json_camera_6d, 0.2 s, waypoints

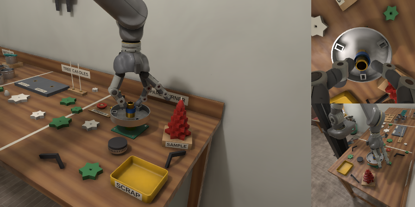R -83 -6 766, -5 90 43, 91 -14 38, 31, tips 0 -28 176, 30 124 157, 0 26 178, -30 124 157. Camera 1239, 5 -90 -43
{"arm": {"position": [-0.083, -0.006, 0.766], "rotation": [-0.405, -0.414, 0.815, 0.913, -0.137, 0.384], "gripper": 0.031, "thumb": [0.000, -0.028, 0.176], "index": [0.030, 0.124, 0.157], "middle": [0.000, 0.026, 0.178], "ring": [-0.030, 0.124, 0.157]}}

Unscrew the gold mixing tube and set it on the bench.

{"arm": {"position": [-0.084, -0.006, 0.765], "rotation": [0.054, -0.430, 0.901, 0.997, 0.066, -0.028], "gripper": 0.031, "thumb": [0.000, -0.028, 0.176], "index": [0.030, 0.124, 0.158], "middle": [0.000, 0.026, 0.177], "ring": [-0.030, 0.124, 0.157]}}
